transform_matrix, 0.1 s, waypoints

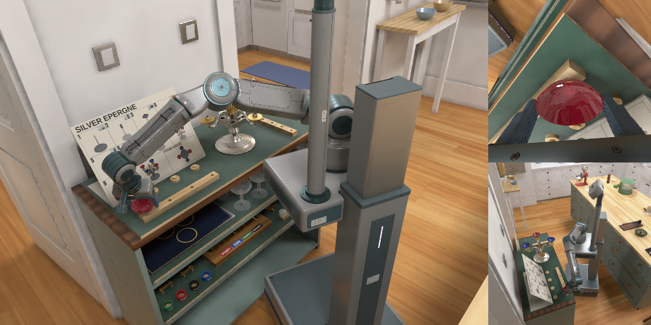R 154 639 77, 38 -14 -91, 35 94 0, 77. Base. Camera -857 610 839, 79 -25 -55, -34 -94 -7
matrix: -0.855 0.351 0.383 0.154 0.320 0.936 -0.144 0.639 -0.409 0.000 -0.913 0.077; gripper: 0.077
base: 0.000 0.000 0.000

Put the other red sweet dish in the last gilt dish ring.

matrix: -0.852 0.358 0.381 0.156 0.328 0.934 -0.145 0.637 -0.408 0.002 -0.913 0.094; gripper: 0.067
base: -0.001 0.000 0.000
